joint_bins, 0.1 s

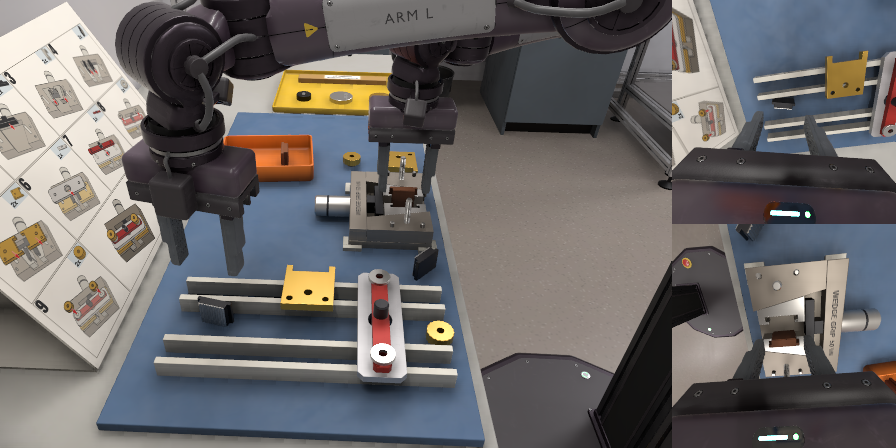R joints 5 -3 -31 88 -6 -94 -54, 419 -3 62, 0 0 -100, 100 2 0, 50. L joints 47 -6 2 38 46 -82 34, 638 232 106, -1 0 -100, -98 21 1, 52. Torso joints 885. Base. Camera 490 641 450, 3 -81 -59, -100 -5 2

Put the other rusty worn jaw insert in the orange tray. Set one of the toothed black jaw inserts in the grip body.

127 128 128 128 128 129 128 116 129 128 134 120 121 137 133 121 128 128 128 128
